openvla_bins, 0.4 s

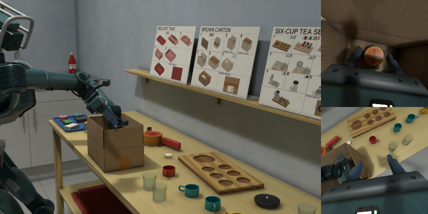R -185 51 1478, 65 71 26, 15 22 -96, 70. L -176 220 1653, 20 95 -24, -91 9 -41, 71. Base. Camera 616, 1 -98 -21

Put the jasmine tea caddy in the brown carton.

128 128 128 128 128 128 163 129 61 114 128 126 129 164 128 128 128
